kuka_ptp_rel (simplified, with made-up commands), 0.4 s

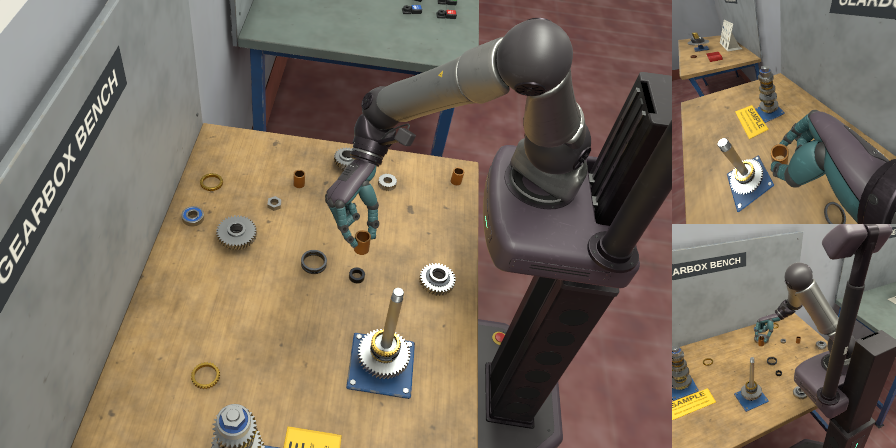R joints -51 37 -59 125 -88 -76 90, 392 184 291, -36 45 -82, 78 63 0, 14, tips 15 25 124, 15 63 126, 7 45 62, -10 43 56, -22 42 51. Torso joints 805. Base. Camera 389 967 1236, 4 -65 -76, -99 -14 6

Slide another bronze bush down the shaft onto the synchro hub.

PTP_REL {A1 -15.81, A2 -7.98, A3 -1.43, A4 4.20, A5 0.71, A6 9.48, A7 5.13}
GRIP(0.2)
